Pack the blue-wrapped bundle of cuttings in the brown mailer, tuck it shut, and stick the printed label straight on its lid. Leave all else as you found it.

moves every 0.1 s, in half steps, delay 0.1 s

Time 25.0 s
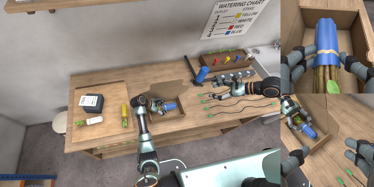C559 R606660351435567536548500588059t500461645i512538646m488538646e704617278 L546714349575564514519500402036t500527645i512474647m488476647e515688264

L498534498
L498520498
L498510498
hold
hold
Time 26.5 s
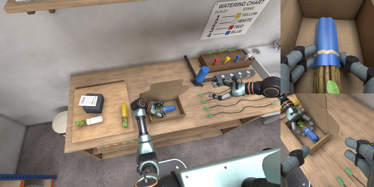C559 R606660351435567536548500588059t500461645i512538646m488538646e704617278 L545722350575564515519501402036t500527645i512474647m488476647e514689263

R498498500502498502500t500504500i500496500m500496500e496570498 L498500498t500489497i500512496m500506498
R492500503502494504500t500512500i500488500m500488500 Lt500496499i500504499m500502499
R489502507502492504500t500512500 L498502496t500501500i500499500m500499500
R489504507500492504500t500511500i500489500m500489500 L498502496498500500500t500502500i500498500m500498500
R483504510501490506500t500508498i500494499m500494499 Lt500503500i500497500m500497500
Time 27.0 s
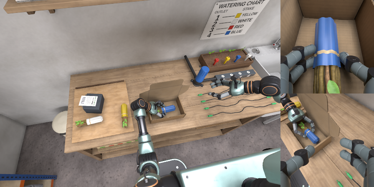C559 R604660353431565533544501590039t500471646i512528647m488528647e700638279 L545722350575564515519501402038t500529645i512473646m488475646e514689262

R474506517503484510500t500503500i500496500m500496500 Lt500504500i500496500m500495500
R467510523503478512500t500509498i500493499m500493499 Lt500506500i500493500m500490500
R463510526503476512500t500499501i500499501m500499501 Lt500504500i500495500m500489500
R456514534502470516500t500505499i500496499m500496499 L498498498i500497500m500489500
R445518544504464523500t500496501i500502501m500502501 L498494498m500490501
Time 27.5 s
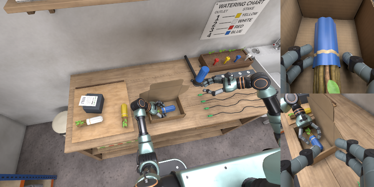C559 R596663359420556520527503596025t500479645i512521646m488521646e681666285 L545722349576564514519500402050t500535645i512466646m488468646e514689262

R436520550503460526500 L496486498
R432520549505456527500 L492470495m500500501
R435518545505458525500 L489454493m500504500
R450512533504470519500i500501500m500501500 L479440490m500505500
R468508521503480512500 L469430485502500500500
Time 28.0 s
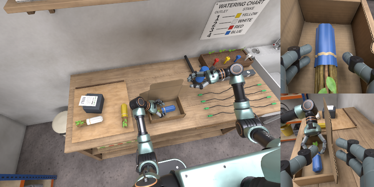C559 R580668371407534488488502599029t500476645i512522647m488522647e646676303 L544715349576564514519500402053t500535645i512466646m488463647e514689262

R485504508 L452428479
R496500500502498500500 L434432475
R500498498 L418436475500498498500
L408440476
L403440484502498500500
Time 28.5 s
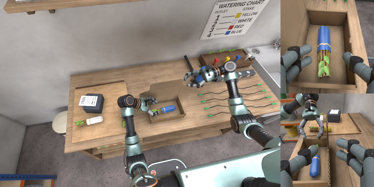C559 R577669373407531482481500598030t500476645i512523647m488523647e640674308 L527697343575564516520501402052t500535645i512466646m488466647e499689261

L404440496
L410440515
L416446533502498500500
L432460549
L450472557
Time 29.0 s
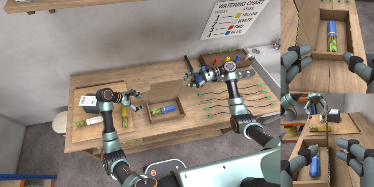C559 R576669373407531482481500598030t500476645i512523647m488523647e640674308 L502682347574564518522503402052t500535645i512466646m488466647e474679264

L470484551500498500500
L486492537
L496498516
L500498502
hold
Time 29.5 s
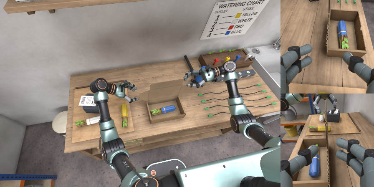C559 R577669373407531482481500598030t500476645i512523647m488523647e640674308 L496679357575564519523502403052t500535645i512466646m488466647e473672275

hold
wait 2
L502498498
R500498500 L502498498
L502498498
R500498498
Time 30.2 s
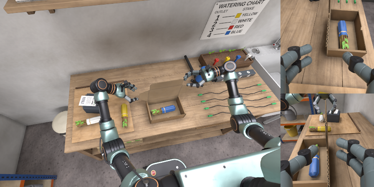C559 R577669374407531482481500598030t500476645i512523647m488523647e640674308 L496680357574564519523503403052t500535645i512466646m488466647e473672275

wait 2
R494496495t500505500i500494500m500494500
R487494495
R475494493i500494500m500494500
R467494492t500505500i500494500m500494500
R463496492t500505500i500494500m500494500
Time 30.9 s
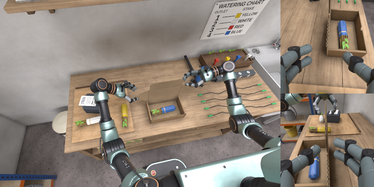C559 R574669373407531482481500598020t500481645i512518647m488518647e637674308 L497679357574564519523503403052t500535645i512466646m488466647e473672275

R467496492i500494500m500494500
R475498493t500505500i500494499m500494499
R487498495t500505500i500494499m500494499
R494498495i500494500m500494500
Rt500505500
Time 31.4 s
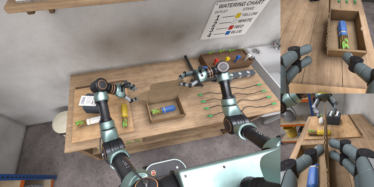C559 R566668372407531482481500598005t500487645i512510646m488510646e632676307 L496680357574564519523503403052t500535645i512466646m488466647e473672275

Rt500505500i500496500m500496500
R502498496502500502500t500505498i500497498m500497498
R503498494512500503500t500514492i500489494m500489494
R501500490524500505500t500522486i500482490m500482490
R504500484536500506500t500523486i500480490m500481490
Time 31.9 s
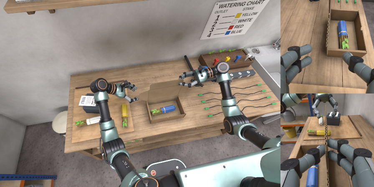C559 R566668371406531483481496598000t500491645i512507647m488506646e632676306 L496680358574564519523503403052t500535645i512466646m488466647e473672275

R506500483545500509500i500480490
R504504482549500509500i500480489m500483491
R504506484551500509500i500479489
R504508484551500509500
R503512486551500509500i500477488m500485492
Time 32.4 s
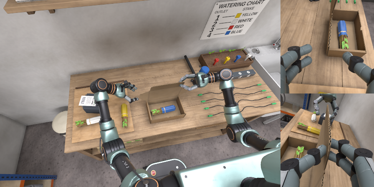C559 R566669368404527496484456588000t500492644i512508647m488504645e636682298 L496679357574564519523503403052t500535645i512466646m488466647e473672275

R503514486553500510500
R503518488551500507500i500475487
R503520490551500507500
R503522494551500507500
R503522494551500507500
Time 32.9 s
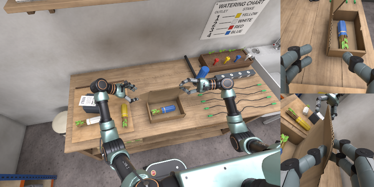C559 R567670364402517507490419558000t500492644i512510647m488504645e640687287 L497679357574564519523503403052t500535645i512466646m488466647e474672275

R503522494550500507500
R502522496550500507500
R502522498551502507500
R502522498551502507500
R502520498550500507500
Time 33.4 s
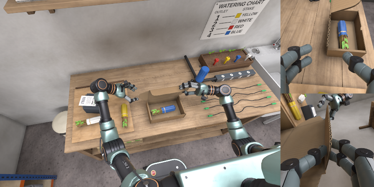C559 R567674363401504512498401514000t500493644i512509647m488505646e641689280 L496679357574564519523503403052t500535645i512466646m488466647e474672275

R502520500551500509500
R502520502551500509500
R502520502550500507500
R502518502544500507500
R502514502534500506500
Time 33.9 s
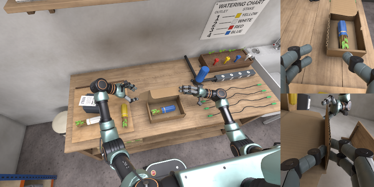C559 R567678363401490511506406468000t500493644i512508646m488505646e639690279 L496679357574564519523503403052t500535645i512466646m488466647e474672275

R502510502522502504500
R502506502512502501500
R502504500t500520488i500476487m500483491
hold
hold
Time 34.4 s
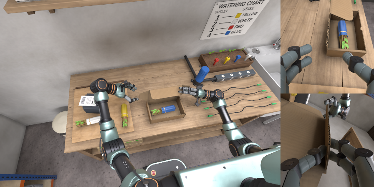C559 R567679364402484509509414451000t500493644i512508646m488505646e638690280 L496679357574564519523503403052t500535645i512466646m488466647e474672275

R502500498490500497500t500511495i500487494m500491496 Lt500492500i500508500m500509500
R502498498478500496500t500501500i500500501m500499500 L504500500t500499500i500501500m500502500
R502492496464500494500t500499500i500502500m500501500 L504500500502500500500t500494499i500505499m500505499
R502488496451500491500t500497500i500503500m500502500 L506500501t500495500i500505500m500506500
R500484496443498488500t500496499i500503499m500503499 L506500501t500496500i500505500m500505500
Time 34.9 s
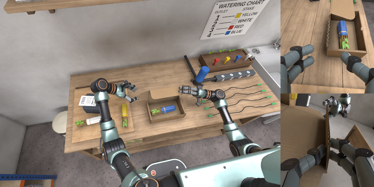C559 R567678363401488511507407464000t500491645i512510647m488507647e639690279 L497680358574564519523503403045t500531645i512470646m488470647e474672275

R500484498439498489500t500491500i500507499m500509499 L506502501t500497501m500505500
R500482500441500490500t500488501i500512499m500516499 L506502501t500500501i500500501m500501500
R500482502441500490500t500489501i500512499m500516500 L506500501t500494499i500504499m500505499
R502482502441500490500t500493501i500510499m500509501 L506500501t500497500i500503500m500502500
R504482504443500490500i500502500m500502501 L504500500t500495499i500504499m500504499
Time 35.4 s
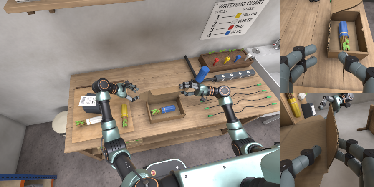C559 R567675364401505512497402518025t500480645i512522646m488521646e641689280 L498680358574564519523503403034t500526646i512474647m488476647e475672276

R515486506451500491500i500498500 L504500498t500500501i500501500m500500501
R527488509461500492500t500499500i500497501 Lm500499500
R541494510469502491500 L502498498
R547498513473504491500 L502498498t500501500
R542504519467506484500i500499500
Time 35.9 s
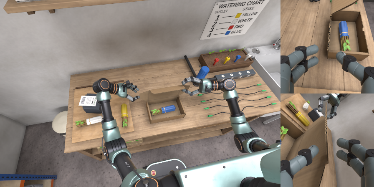C559 R572672366402519508489418557030t500476645i512524647m488523647e646686287 L499681359574564520523503403030t500524646i512477646m488477646e476673276

R534510522460510478500
R528514523455512473500
R524514521451514471500
R522514518451514471500
R523514514451514471500
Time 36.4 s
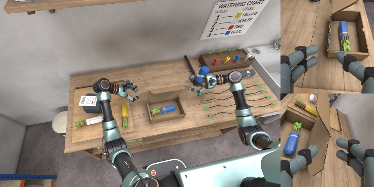C559 R582676372409541505482449584030t500476645i512523647m488523647e649680296 L499681359574564520523503403030t500524646i512477646m488477646e476673276

R523514510451512471500
R521512508457512473500
R515508506468510479500
R510504501479506486500
R506500499489502493500
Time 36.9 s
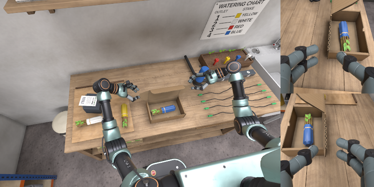C559 R588680375422562493485492598030t500476645i512523647m488523647e644674306 L499681359574564520523503403030t500524646i512477646m488477646e476673276

hold
hold
hold
R496502496502500500500t500505500i500495500m500495500 L504502498502500502500t500495500i500504501m500504501
R492506495 L508506497
R487512495i500495500m500495500 L516510498t500495500i500504500m500505500
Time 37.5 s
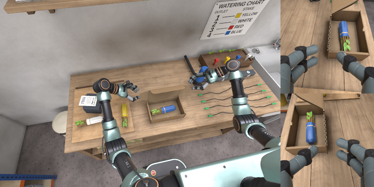C559 R588681375424564491486497599029t500477645i512522647m488523647e643674307 L499681359574564520523504403029t500524646i512478646m488477646e476673276

R483516494502498500500t500505500i500495500m500495500 L522514500t500495500i500506500m500506500
R479518494t500504500i500495500m500495500 L524518503t500495500i500506500m500506500
R478518496t500504500i500495500m500495500 L522518502t500495500m500506500
R484512496t500504500i500494500m500495500 L516512500t500495500i500506500m500506500
R490506497t500504500i500494500m500495500 L510506499t500495500i500506500m500506500
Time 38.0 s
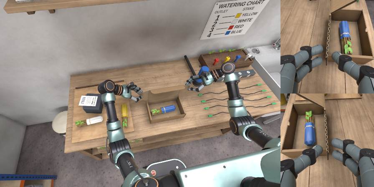C559 R583686374424564491485496599014t500484645i512515647m488515647e639676306 L505686360574565520523504403013t500516646i512485647m488485647e480675275

R494502495t500504500i500494500m500495500 L506502499t500495500i500506500m500506500
Rt500504500i500494500m500494500 Lt500495500i500506500m500506500
Rt500504500i500494500m500494500 Lt500495500i500506500m500506500
R500498498500502500500t500504500m500495499 Lt500496498i500503498m500504498
R501498494500510500500t500503499i500496499 L503498494500492500500t500489494i500508495m500509495
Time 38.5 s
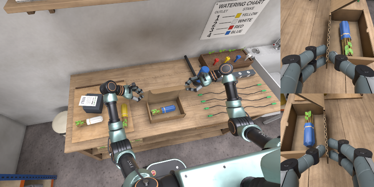C559 R582687374424564491485496599001t500489645i512507647m488508647e637677305 L506687360574565520523504403000t500510646i512492647m488492648e482676275

R501500488500520500500t500511495i500491495m500492496 L505498488500480500500t500482489i500514492m500514492
R502500480500534500500t500518490i500485492m500486493 L506498481500466500500t500480489i500515493m500516492
R501498472500546500500t500520488i500484491m500484491 L509498475500452500500
R497498470500554502500t500520489i500484492m500484492 L513498473500446498500m500517492
R493498471498556502500m500483492 L517498474498446498500
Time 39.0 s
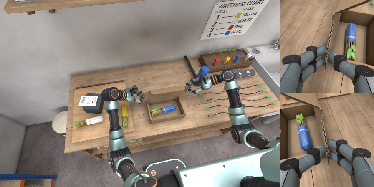C559 R582687371424565510509496599000t500492645i512505646m488507647e642683295 L507687357566565537546504411000t500508645i512494646m488492647e481682264

R489498473494554503500t500518490m500482491 L520498478496448496500m500518491
R485498474491550505500 L522498482495450491500
R482498476489544509500 L524498486493454487500
R480498480485540512500 L525500489490460485500
R480500482480536514500 L527500489486464480500
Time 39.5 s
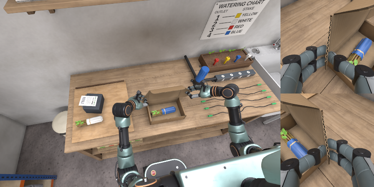C559 R580687365435564540555502584000t500492644i512506647m488507646e638691277 L511687352545564562582498442000t500507644i512493646m488493646e491691248

R478500484478532516500 L527500491484468476500
R475500485476530518500 L526500497485470474500
R475500489474530521500t500519490m500484493 L526502499483470472500i500515493m500516493
R475500491471530523500 L526502501481470470500
R477500493472528521500 L524502501481474470500
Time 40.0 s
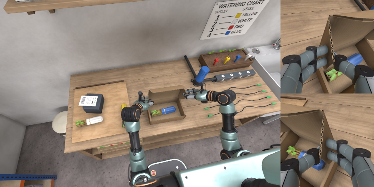C559 R576687362440564547575527560000t500491645i512505646m488506646e624693269 L516687350538564567592473472000t500509645i512494646m488493646e506693247

R479502494476520518500 L520502502485480474500
R481502494482512514500 L518504500488488481500
R485504494489504511500 L516504500493496487500
Lt500479488i500514494
Rt500522488i500485493
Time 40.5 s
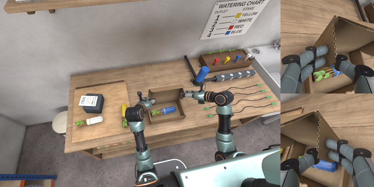C559 R574686361441564549581544539001t500489646i512506646m488509647e617693267 L519686351536565567590457493001t500510646i512493646m488490647e514693248

hold
R488504495495494506500t500517491i500488495m500486494 Lt500484492i500511496m500515494
R491504493500490502500t500506498i500496499m500495499 L508506497500510498500t500494498i500504499m500505499
R495504489506486499500t500499500i500501500m500501500 L505506494504518504500t500501500i500499500m500499500
R503504488513478491500t500498500i500502500m500502500 L497504492509528513500t500502500i500498500m500498500
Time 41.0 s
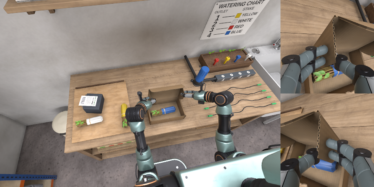C559 R573686361442565549581542541001t500489646i512506646m488509647e617693267 L519686351536565568591459492001t500510646i512493646m488490647e514693247

R511502489520472484500t500496500i500503500m500504500 L489502491514532522500t500503499i500497500m500496500
R515500496522470482500t500496500i500504500m500505500 L485502494515532526500t500504499i500496500m500495500
R516498502522472484500t500489500i500514500m500511500 L484500496516530524500t500511499i500487500m500488499
R520494502520476486500t500482499i500521499m500518500 L482496496514526522500t500518500i500479500m500482500
R524490499517478488500t500478499i500530499m500523500 L481492494510522519500t500523500i500468499m500478500
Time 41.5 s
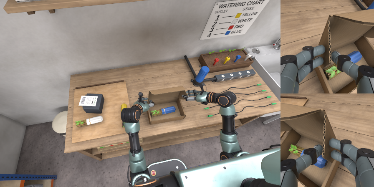C559 R577687360439564547573522564013t500483646i512513647m488515647e625694267 L516687349540564565591479464013t500516646i512487646m488484647e503693245

R531478491515482490500i500519500m500519500 L475482485508518515500t500517500i500480500
R536470486511484491500i500509500m500510499 L472474477509518511500i500491500
R534472487513478493500t500497500 L471472475509520509500
R529482495515472496500 L472476481509526507500i500502501m500499500
R525494507517462496500 L474488495513538509500
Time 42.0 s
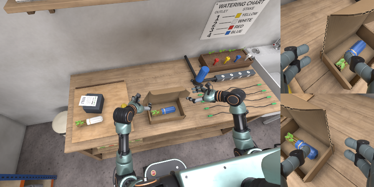C559 R584682358437564544561506579058t500462645i512537646m488537646e645691272 L509682345544564563585495447058t500538646i512462646m488463647e485690243

R520502518519452496500 L477502510517546510500i500501500
R515506528520448498500 L478508520519552510500
R513508532522446498500 L477508524519554510500
R509510533523446496500 L479508526521556510500
R505510533524444497500 L483510530521556510500
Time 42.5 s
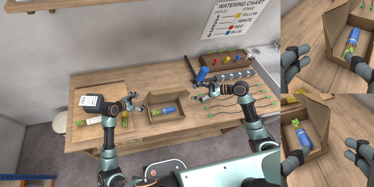C559 R589682363424560525523489597058t500462646i512537646m488537646e660683282 L503682348562561550555512417058t500538646i512463646m488463647e470682247

R494510534524446497500 L490510535521554512500
R484510535523448496500 L502510538521554512500
R473510531523448494500 L514510542519552512500
R465510528521452494500 L524510541517546510500
R468506519514464498500 L525506531513536507500
